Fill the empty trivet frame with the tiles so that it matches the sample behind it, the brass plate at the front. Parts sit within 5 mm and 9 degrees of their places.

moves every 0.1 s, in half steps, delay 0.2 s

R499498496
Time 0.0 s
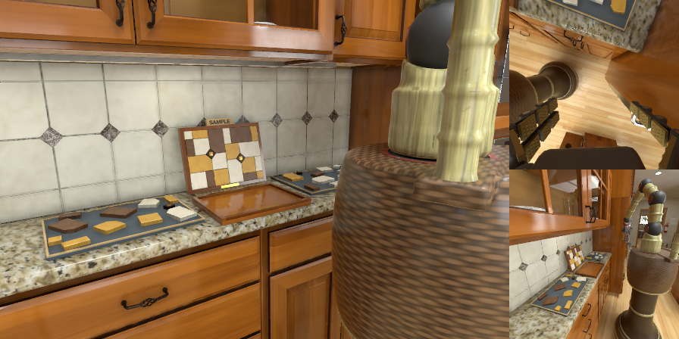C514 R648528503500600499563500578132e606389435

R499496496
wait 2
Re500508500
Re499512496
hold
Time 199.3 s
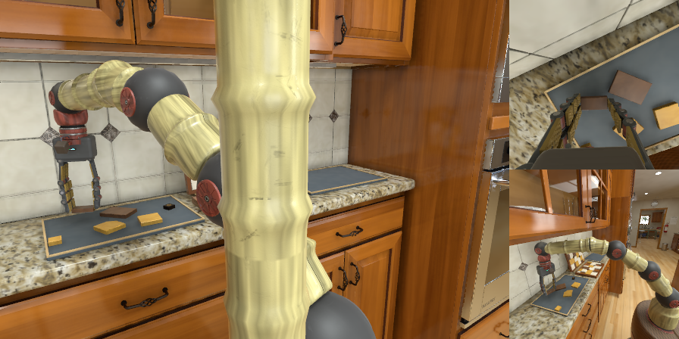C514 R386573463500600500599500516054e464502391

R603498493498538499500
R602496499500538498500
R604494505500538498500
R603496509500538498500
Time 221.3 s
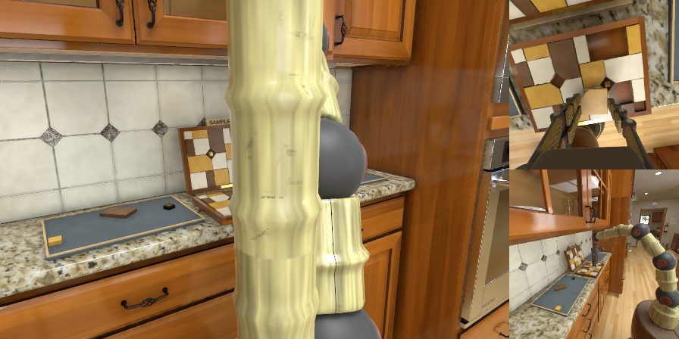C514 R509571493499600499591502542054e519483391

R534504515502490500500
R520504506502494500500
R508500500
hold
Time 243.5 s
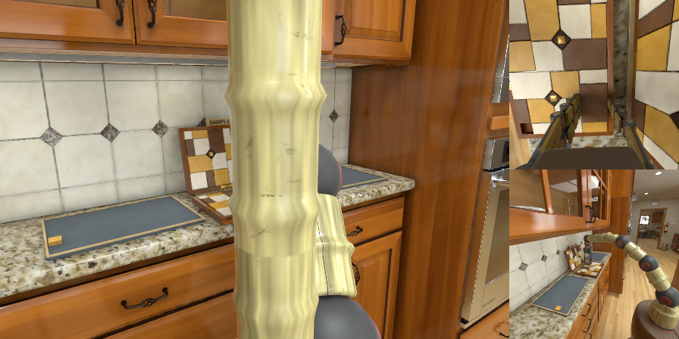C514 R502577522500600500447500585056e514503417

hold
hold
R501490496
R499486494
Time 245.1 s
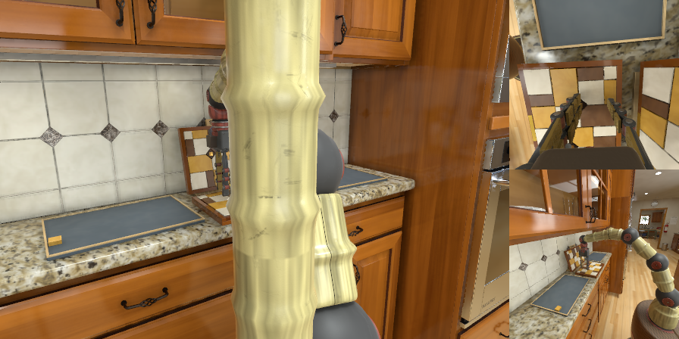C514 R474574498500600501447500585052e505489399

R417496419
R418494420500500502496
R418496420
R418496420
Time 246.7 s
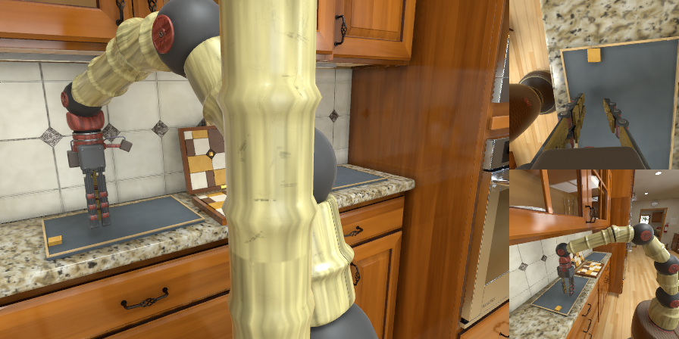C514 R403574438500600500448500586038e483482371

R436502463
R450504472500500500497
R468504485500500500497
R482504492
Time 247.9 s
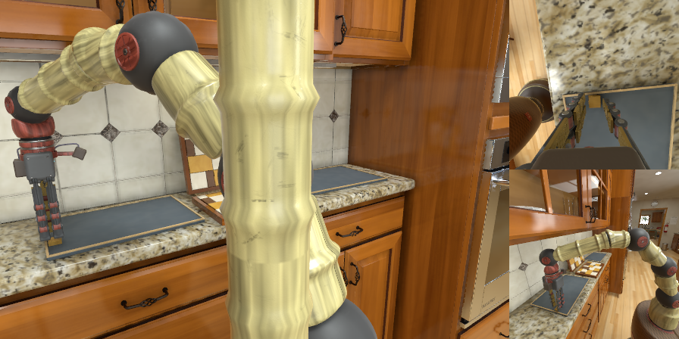C514 R384576427500600500448500586035e471488370

hold
hold
R504496501
R507496503
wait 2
R502498501
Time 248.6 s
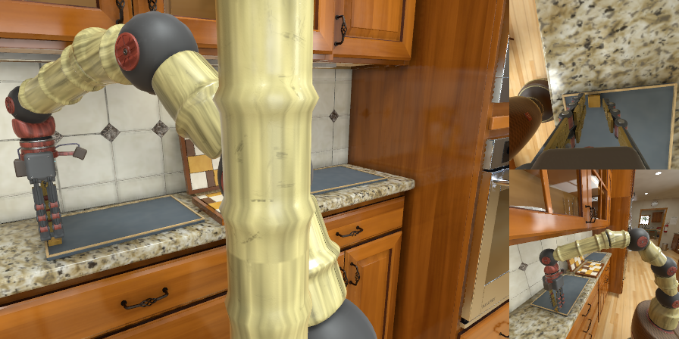C514 R384576427500600500448500586035e471488370

hold
hold
R502500500
R502506500
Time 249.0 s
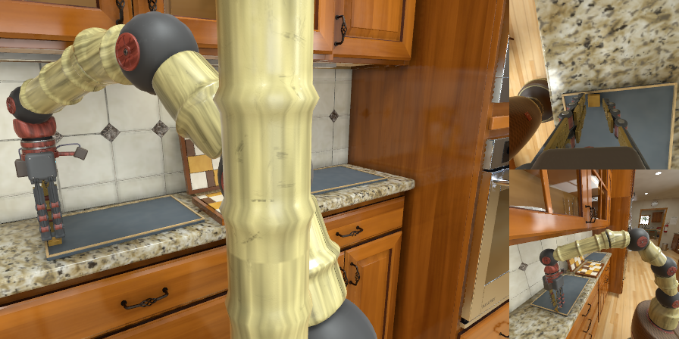C514 R384576428500600500448500586035e471488370

R502510500498498500500
R504512501
R504510501
R504508499
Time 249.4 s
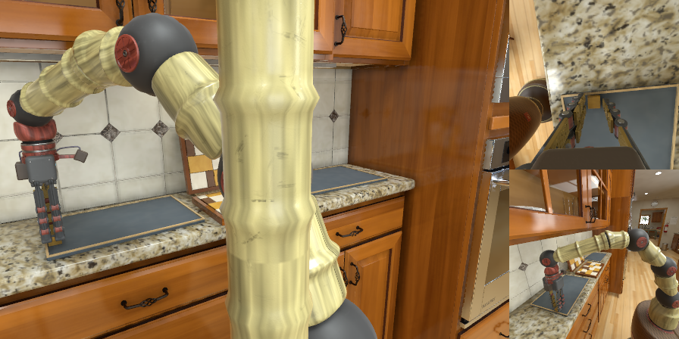C514 R384578428500600500448500585035e470488371

hold
hold
R502496501500500500488
hold
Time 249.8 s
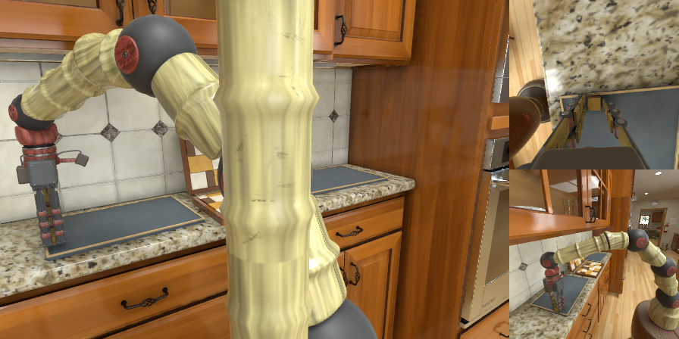C514 R384580428500600499448501585035e470488371

hold
hold
hold
hold
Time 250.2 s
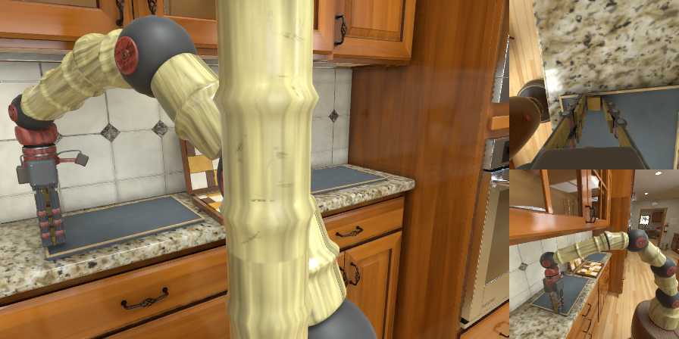C514 R384580428500600499448501585032e470489371

hold
hold
R502496500500500502495
R502488500
R504476501
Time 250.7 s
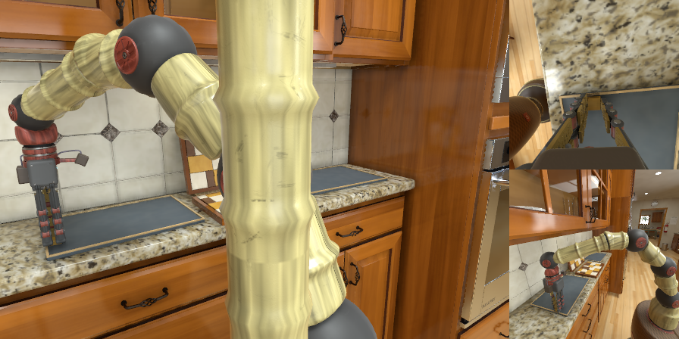C514 R384580428500600499448501585026e470489371

R511464504
R518460508
R536464514
R552476523
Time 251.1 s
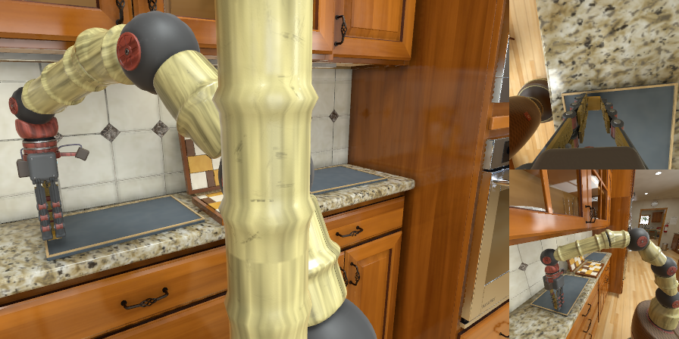C514 R385575428499600500448500585026e471487370

R573484532
R590488541
R601488546
R606492549501500498500
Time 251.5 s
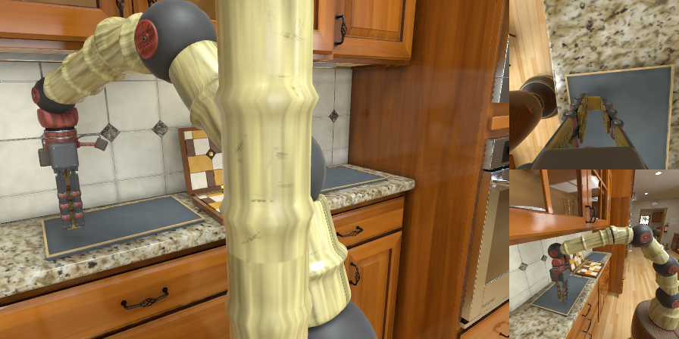C514 R396571433499600500448500585026e478484370

R608494549
R607498547
R605496547
R605496547
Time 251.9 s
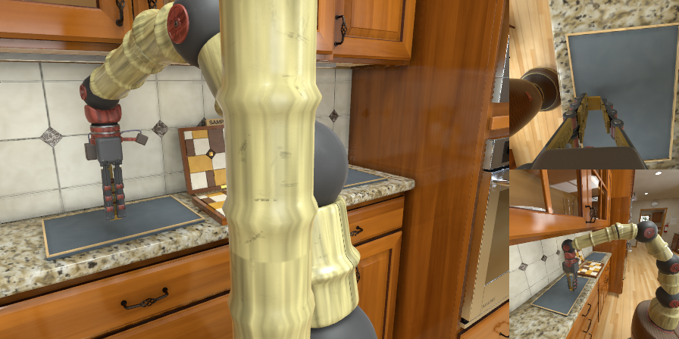C514 R417570443499600500448500585026e489480370

R606496549
R607498547
R607498547
R605496547
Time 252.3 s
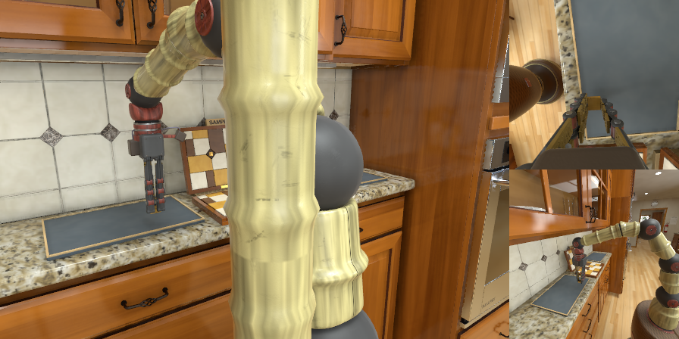C514 R438570453499600500448500585026e498477370

R605496547
R605498547
R605498547
R603496548
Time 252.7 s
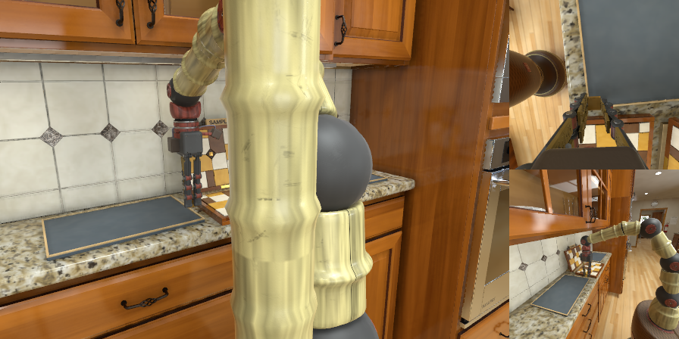C514 R460570463499600499448500585026e505476371

R603496548
R603496546
R605498545
R605496545
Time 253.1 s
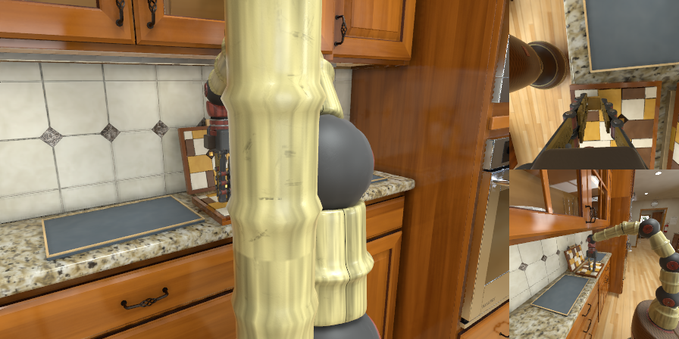C514 R481570473499600499448500585026e511476375

R605496545
R605498545
R603498546
R603500546501498498500
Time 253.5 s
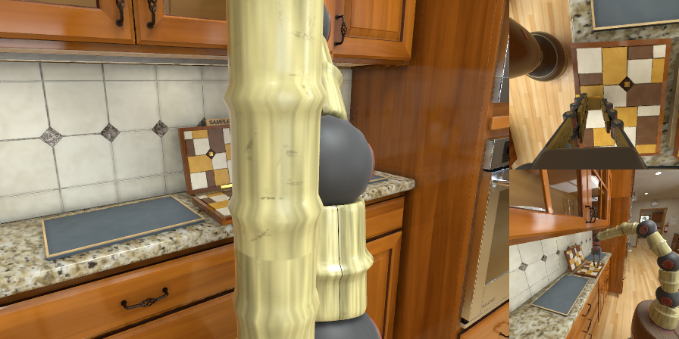C514 R503570482499600499448500585026e517478380

R596500543
R589504537
R573506530
R559506523
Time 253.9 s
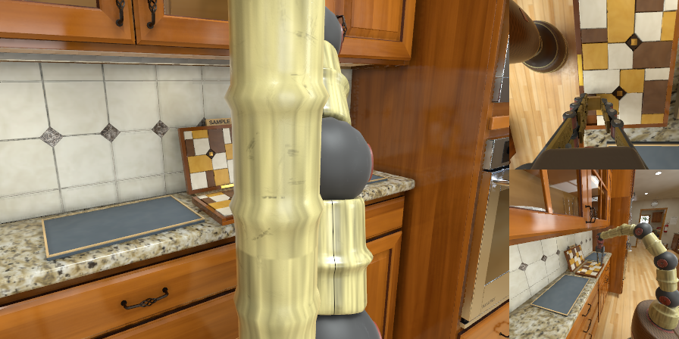C514 R523571492499600499447500585026e523481388

R539506516
R522506507
R511502502
hold
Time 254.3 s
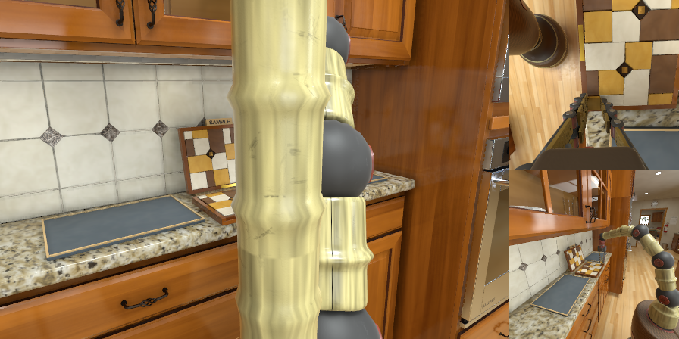C514 R534573497500600499447500585026e527484394

hold
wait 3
R497496497
R497494495
hold
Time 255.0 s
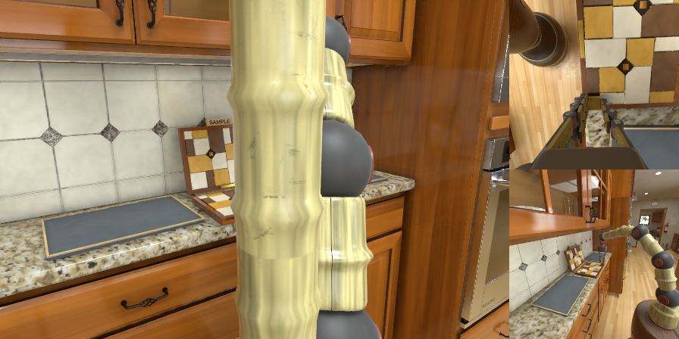C514 R535574497500600500447500585026e528485394

hold
hold
R500500498
R500504498500502500500
R501506496
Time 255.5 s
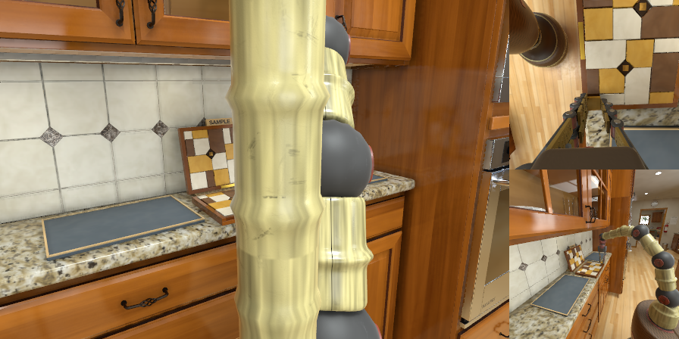C514 R534574497500600500447500585026e527485394

R501506496
R501508498
R500510498
R500508498
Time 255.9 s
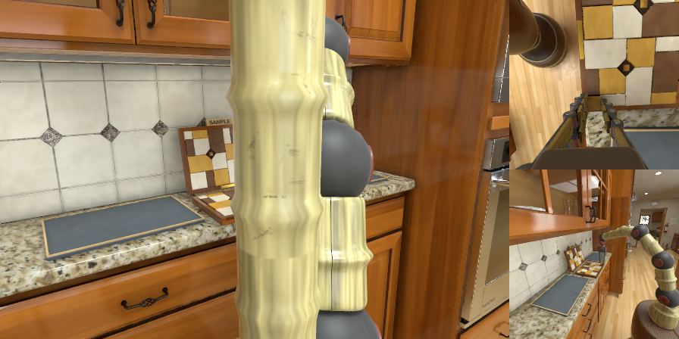C514 R534575497500600500448500585026e527485394

R499502496
hold
hold
hold
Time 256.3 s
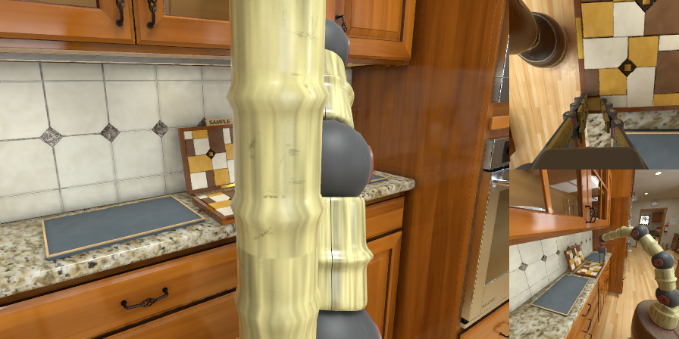C514 R534577497500600500448500585026e527485394

R501496498500500500510
R501496498500500500507
hold
hold
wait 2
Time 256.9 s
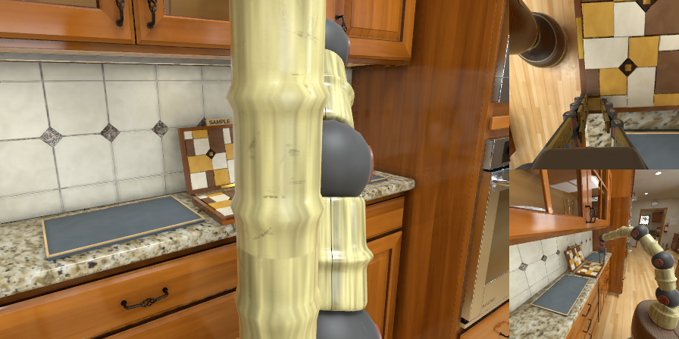C514 R534577497500600500448500585027e528485394

R500494498
R500488498
R501484494500500500503
R499482488
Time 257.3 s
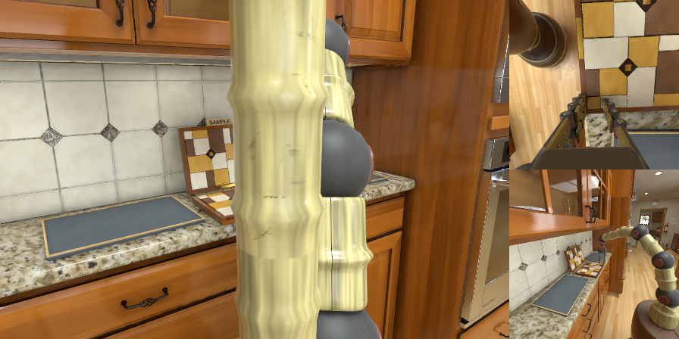C514 R534577497500600500448500585033e528485394

R500478475500500500511
R500472463
R498462449500500500524
R497454435
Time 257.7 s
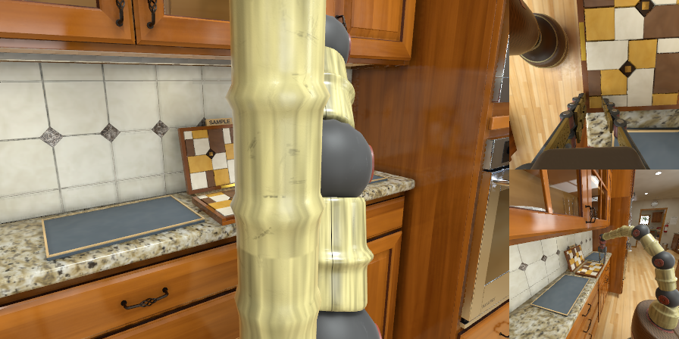C514 R534574495500600499448501585033e527484392

R499446426500500500537
R500442420
R498438420500500500538
R498436420
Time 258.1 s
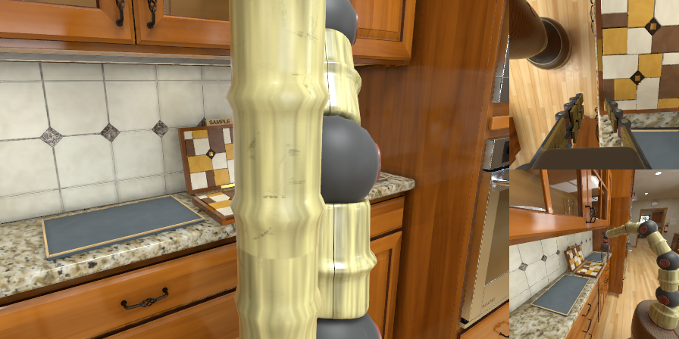C514 R534566483500600500448500585048e527478380

R496436423498500500532
R498438429
R498446439498500500520
R499456451
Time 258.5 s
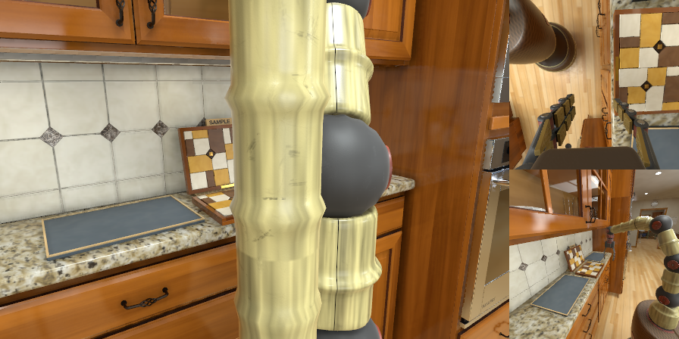C514 R533554467500600501448500585083e526471363

R500468465498500500505
R501478477
R501488487
hold
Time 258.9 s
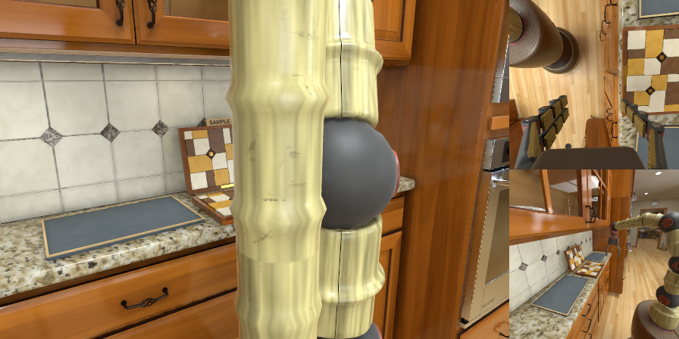C514 R533545457500600500448500585105e525469353

R499496496
hold
hold
hold
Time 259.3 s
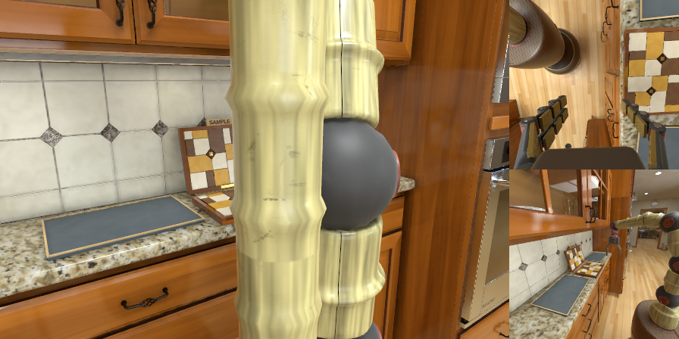C514 R533544456500600500448500585105e525469352

hold
hold
hold
hold
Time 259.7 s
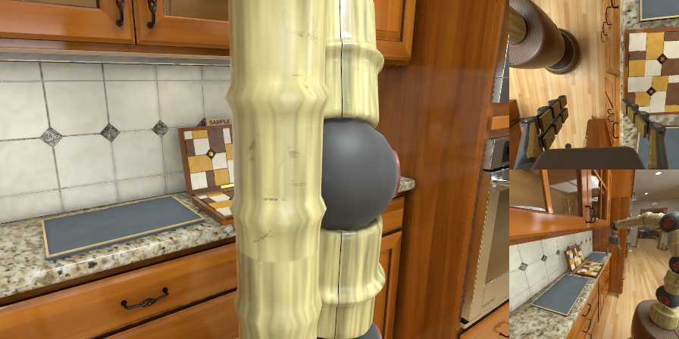C514 R533544456500600499448500585105e525469352

hold
hold
hold
hold
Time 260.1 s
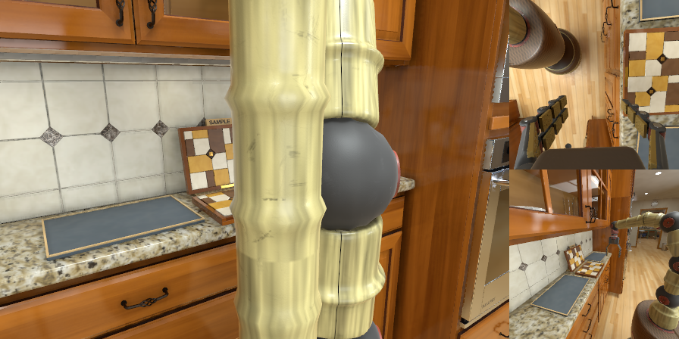C514 R533544456500600499448500585105e525469352

done
